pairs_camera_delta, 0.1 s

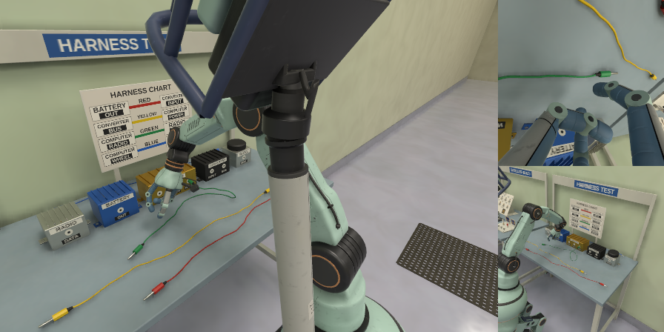R -298 151 876, -33 94 11, -57 -10 -82, 38, tips 0 28 103, 23 13 146, -23 13 147. Base. Camera 638, 2 -89 -46

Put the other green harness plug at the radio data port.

position x=-16 y=+17 z=-18 rotation rx=-0.1 ry=-8.0 rz=-4.2 grip=-1 thumb thumb_x=+0 thumb_y=+0 thumb_z=+0 index index_x=+0 index_y=+0 index_z=+0 middle middle_x=-1 middle_y=-1 middle_z=+0 | base forward=+0 left=+0 turn_left=+0.0
